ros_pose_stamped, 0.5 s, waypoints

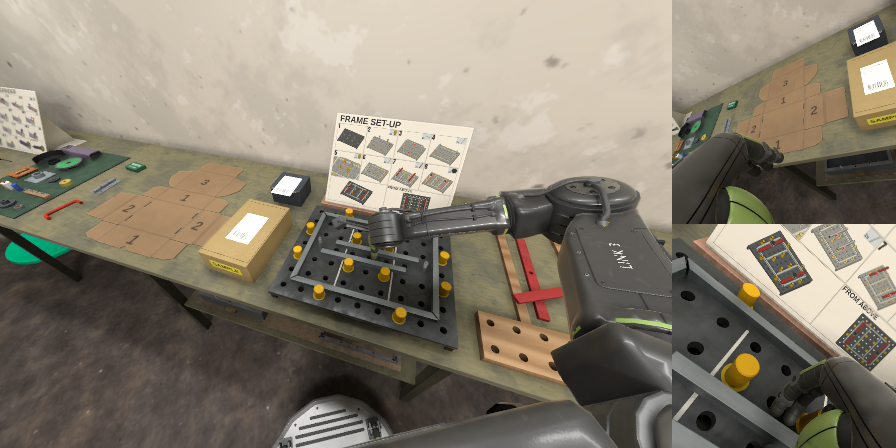R 483 -198 876, 0 -1 -100, 89 -45 0, 24, tips 15 27 124, 24 66 125, 6 67 125, -10 40 66, -21 39 60. L 303 432 1179, 0 0 -100, -100 0 0, 96, tips 15 12 123, 21 -106 124, 4 -106 125, -13 -107 122, -28 -104 102. Base. Head -10 45. Camera 101 -13 1391, 70 -12 -71, -18 -98 0
right_pose: {position: {x: 0.4834, y: -0.1978, z: 0.8757}, orientation: {x: 0.851, y: 0.525, z: -0.002, w: 0.002}}
right_gripper: {position: 0.0241}
right_thumb: {thumb_x: 0.0149, thumb_y: 0.0272, thumb_z: 0.1244}
right_index: {index_x: 0.0241, index_y: 0.0662, index_z: 0.1255}
right_middle: {middle_x: 0.0063, middle_y: 0.0665, middle_z: 0.1255}
right_ring: {ring_x: -0.0098, ring_y: 0.0400, ring_z: 0.0660}
right_little: {little_x: -0.0214, little_y: 0.0388, little_z: 0.0600}
left_pose: {position: {x: 0.3027, y: 0.4316, z: 1.1787}, orientation: {x: 0.707, y: -0.707, z: 0.000, w: 0.000}}
left_gripper: {position: 0.0960}
left_thumb: {thumb_x: 0.0151, thumb_y: 0.0120, thumb_z: 0.1231}
left_index: {index_x: 0.0211, index_y: -0.1057, index_z: 0.1242}
left_middle: {middle_x: 0.0040, middle_y: -0.1062, middle_z: 0.1253}
left_ring: {ring_x: -0.0125, ring_y: -0.1069, ring_z: 0.1215}
left_little: {little_x: -0.0281, little_y: -0.1044, little_z: 0.1022}
base: {forward: 0.0000, left: 0.0000, turn_left: 0.000}
head: {pan: -0.176, tilt: 0.784}

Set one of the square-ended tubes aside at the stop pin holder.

right_pose: {position: {x: 0.4831, y: -0.1976, z: 0.8755}, orientation: {x: 0.851, y: 0.525, z: -0.002, w: 0.002}}
right_gripper: {position: 0.0117}
right_thumb: {thumb_x: 0.0149, thumb_y: 0.0341, thumb_z: 0.1244}
right_index: {index_x: 0.0241, index_y: 0.0582, index_z: 0.1256}
right_middle: {middle_x: 0.0063, middle_y: 0.0590, middle_z: 0.1255}
right_ring: {ring_x: -0.0098, ring_y: 0.0400, ring_z: 0.0658}
right_little: {little_x: -0.0213, little_y: 0.0389, little_z: 0.0593}
left_pose: {position: {x: 0.3022, y: 0.4319, z: 1.1787}, orientation: {x: 0.708, y: -0.706, z: 0.000, w: 0.001}}
base: {forward: 0.0000, left: 0.0000, turn_left: 0.001}
head: {pan: -0.163, tilt: 0.787}
